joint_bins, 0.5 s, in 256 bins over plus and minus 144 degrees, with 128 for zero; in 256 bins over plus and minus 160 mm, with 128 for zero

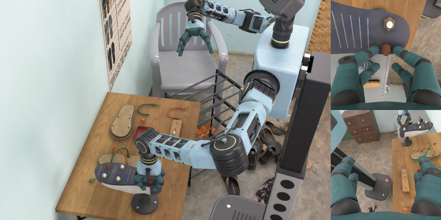R joints 48 51 -35 108 -55 88 -135, 389 -101 418, -30 80 -51, 95 24 -19, 112, tips 19 -66 131, 19 66 131, -19 66 131, -19 -66 131. L joints 23 93 -46 110 -95 68 -143, 367 445 181, 0 0 -100, -95 -30 0, 24, tips 18 20 131, 19 -20 131, -19 -20 131, -19 20 131. Torso joints 866. Base. Camera -13 1266 1341, 27 -70 -66, -93 -37 0

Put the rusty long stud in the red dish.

128 128 128 128 128 128 128 255 128 128 128 128 128 128 128 128 128 128 128 128 128 128 128 128 128 128 128 28 128 124 128 128 133 128 128 132 128 128 123 128 128 128 128 128
